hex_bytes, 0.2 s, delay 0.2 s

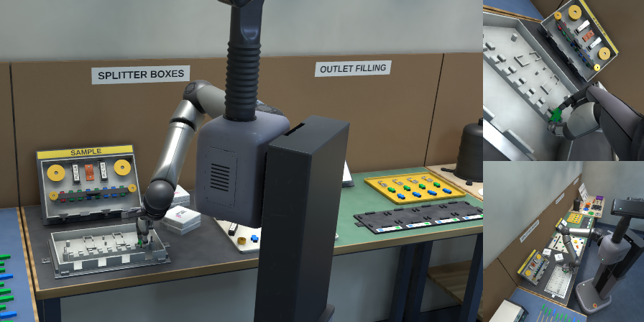R -213 818 1514, -4 100 0, -37 -2 93, 17, tips 13 19 105, 13 58 105, 5 38 53, -9 36 47. Base. Camera 857, 2 36 93, 100 -6 0

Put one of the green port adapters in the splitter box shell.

7F480E802800800800FB6800800800800800800800800800800800800800800800
